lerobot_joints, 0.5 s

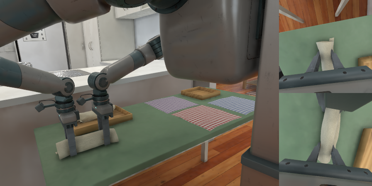R joints 72 3 -108 88 72 -71 9, 511 83 15, 0 0 -100, 99 -16 0, 40. L joints 74 41 -109 104 69 -65 -29, 533 222 15, 0 0 -100, 99 -16 0, 40. Torso joints 738. Base. Camera -175 437 413, 75 -61 -25, -64 -76 -5
{"right_j1.pos": 72.3, "right_j2.pos": 3.4, "right_j3.pos": -107.8, "right_j4.pos": 87.8, "right_j5.pos": 71.7, "right_j6.pos": -71.4, "right_j7.pos": 9.4, "right_grip.pos": 31, "left_j1.pos": 73.6, "left_j2.pos": 40.6, "left_j3.pos": -108.6, "left_j4.pos": 104.2, "left_j5.pos": 68.9, "left_j6.pos": -65.5, "left_j7.pos": -28.9, "left_grip.pos": 31, "t1.pos": 738.1, "forward.pos": 0.0, "left.pos": 0.0, "turn_left.pos": 0.0}

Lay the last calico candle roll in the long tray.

{"right_j1.pos": 72.8, "right_j2.pos": 3.8, "right_j3.pos": -107.2, "right_j4.pos": 88.6, "right_j5.pos": 72.6, "right_j6.pos": -71.8, "right_j7.pos": 8.7, "right_grip.pos": 24, "left_j1.pos": 74.3, "left_j2.pos": 40.8, "left_j3.pos": -108.2, "left_j4.pos": 104.8, "left_j5.pos": 69.7, "left_j6.pos": -66.3, "left_j7.pos": -28.8, "left_grip.pos": 23, "t1.pos": 738.5, "forward.pos": 0.0, "left.pos": 0.2, "turn_left.pos": 0.0}
